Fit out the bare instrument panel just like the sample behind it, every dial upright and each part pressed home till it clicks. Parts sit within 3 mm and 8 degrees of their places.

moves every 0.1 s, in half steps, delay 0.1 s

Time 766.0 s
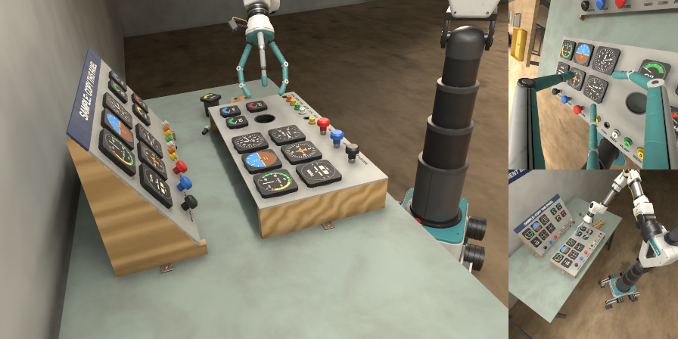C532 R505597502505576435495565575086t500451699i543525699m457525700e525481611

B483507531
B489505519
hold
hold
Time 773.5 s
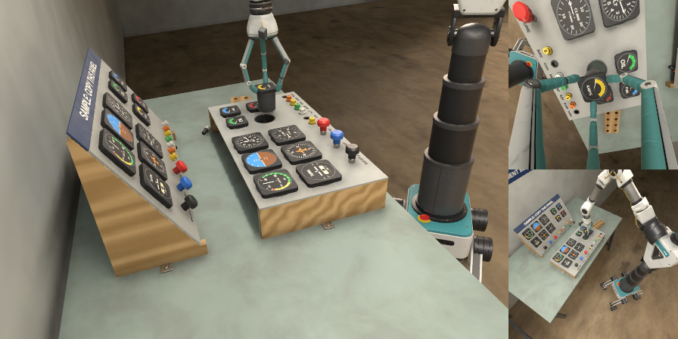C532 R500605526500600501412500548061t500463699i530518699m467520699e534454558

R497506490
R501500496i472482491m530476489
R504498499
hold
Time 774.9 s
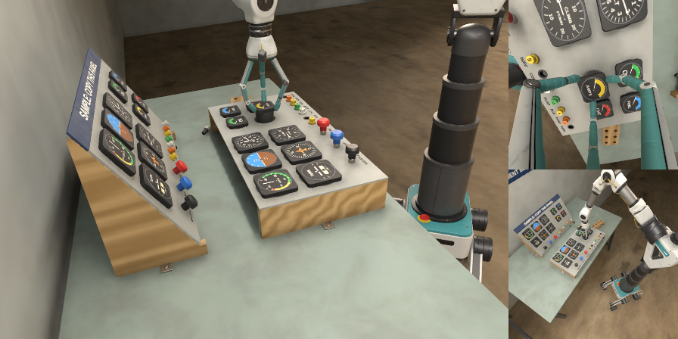C532 R499619524499600501412499548059t500464698i528518699m467519699e528466553

R502554499
R502546501
R505542503i451470476m555468475
R503538503
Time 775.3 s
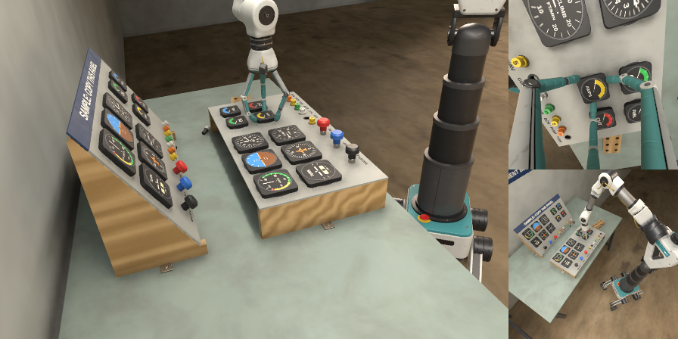C532 R499625524498600501412498548059t500465697i527519698m466520698e526470552

R501526504e490522501
R502512506
R502498506
R502486506
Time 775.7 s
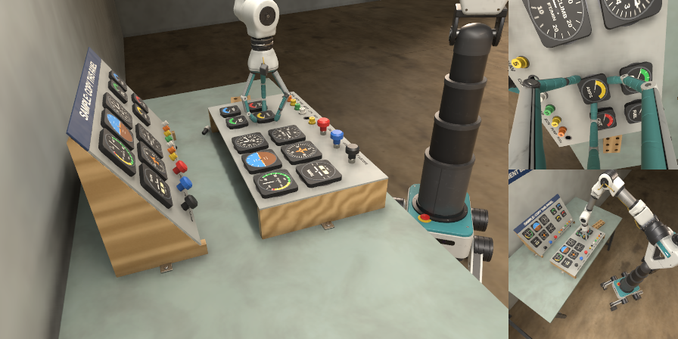C532 R499625523498600501412498548059t500466697i527519698m466522698e526470551

R502486506
R503486503
Ri451470477m554468476
R503488503
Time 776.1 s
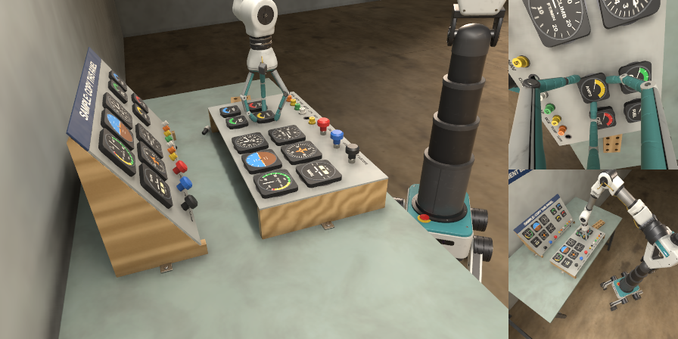C532 R499624524499600501413499549059t500464698i528518698m467521698e526469552

hold
hold
R502492501t500522495i474484492m529483492
R502494501t500499500i499500500m500500501
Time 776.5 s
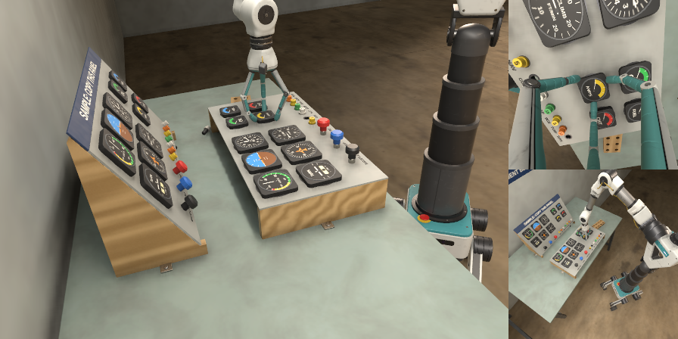C532 R499624524499600501413498549060t500464698i528518698m467521698e527468552

Ri501500500m499500500
R502488499t500499500i501501500m499501500
R504464499t500499500m499501500
R504436501t500498500i501501500m499501500
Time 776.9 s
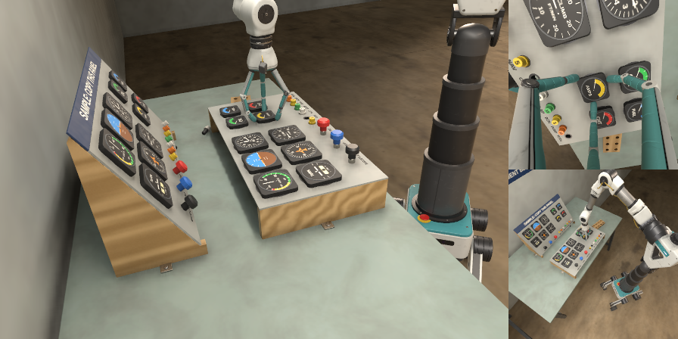C532 R499623524499600500412499548065t500461698i530520699m464522699e527467552

R504416501t500496500i507503500m496502500
R502410501t500496501i508503500m497501500
R502412501t500497501m499499500
R502414501t500498501
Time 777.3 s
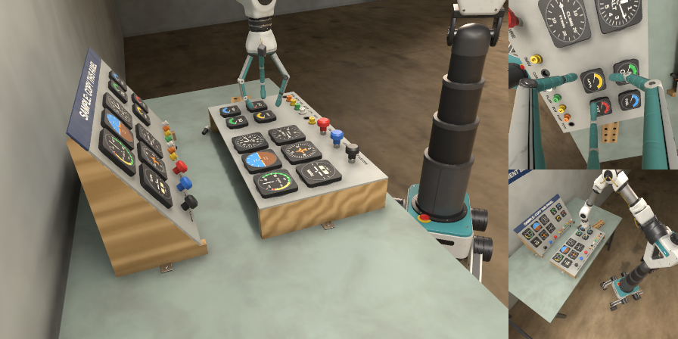C532 R499609523498600500412499548075t500456699i537522699m461523699e532457556

R502414501i501500501e522460546
R504414501e517466558
R503410503e514472569
R503412503e513476567
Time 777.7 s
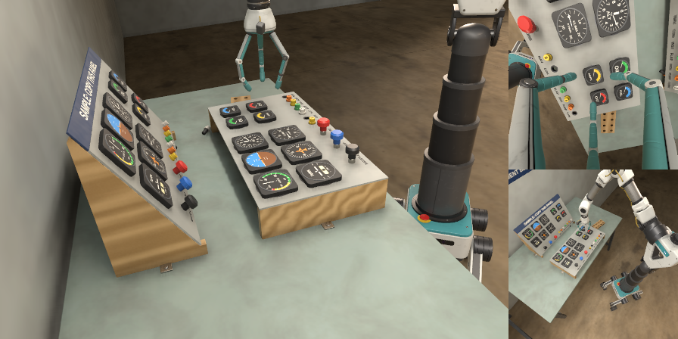C532 R499596523498600500412499548076t500455699i538523700m462522699e537450564

R503434503e508486550
R502462501e500498529
hold
hold
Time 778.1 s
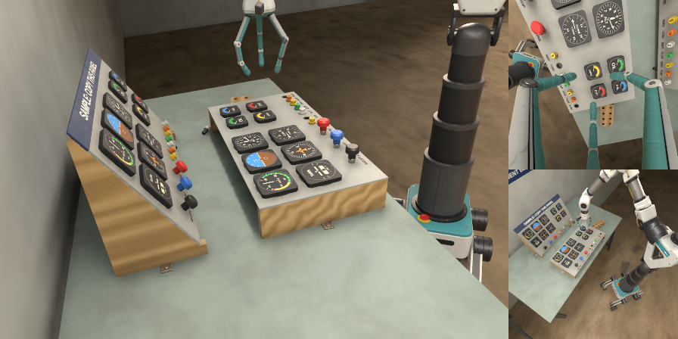C532 R499588524499600500412499548076t500455699i538523700m462522699e539447570

hold
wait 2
R506498505
R509498508499502498500
R514500513498506494500e488516529
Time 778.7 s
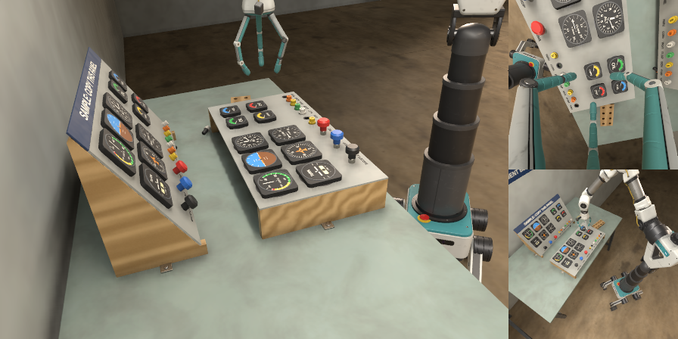C532 R499588524499600500412499548076t500455699i538523700m462522699e539447571

R520500517497510490500e481522543
R527504521497512488500e479528556
R535506525496514487500e477534563
R543510525495516485500e475540572
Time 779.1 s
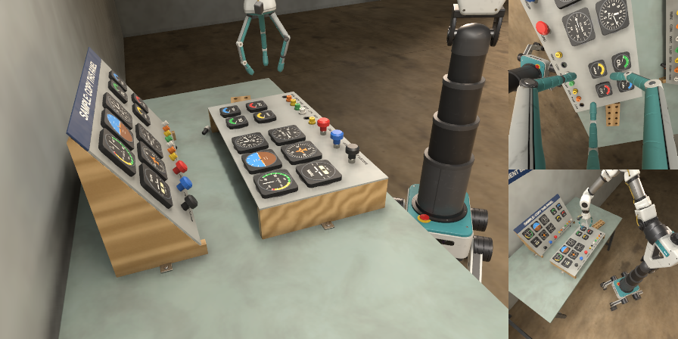C532 R503589527505600499416505554076t500455699i538523700m462522699e537450578

R551514525496518480500e473550579
R559518522495518476500e470560582
R568522520497518474500e469572584
R577524513496516472500e469582584
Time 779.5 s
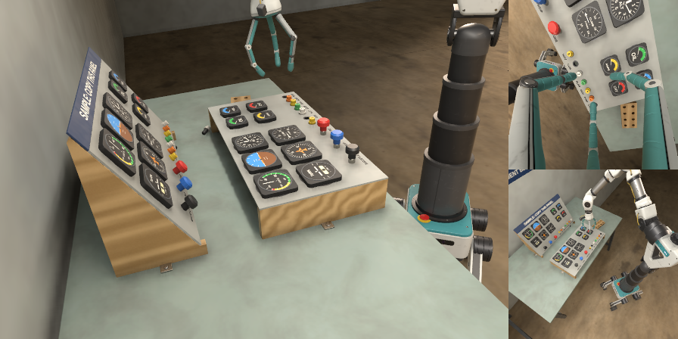C532 R512591530516599495423516561076t500455699i538523700m462522699e533457591

R585526506498514471500e468594582
R593528496500512471500e466606575
R599528488500510471500e465616565
R606526477502506470500e465624552
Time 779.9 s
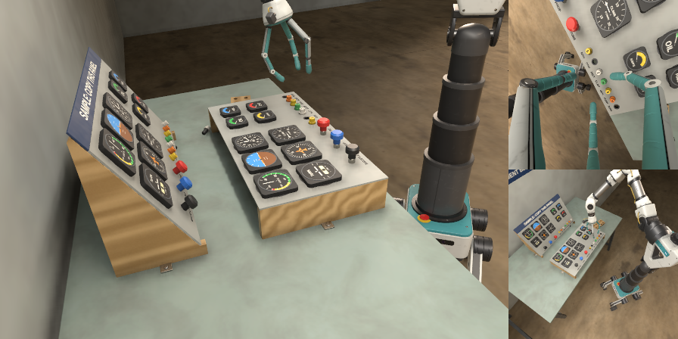C532 R527596530532595492431529567076t500455699i538523700m462522699e528472603

R609522468502502472500e465632537
R611518459503498474500e466636520
R611514451504494478500e467636501
R609510445506490484500e469632480
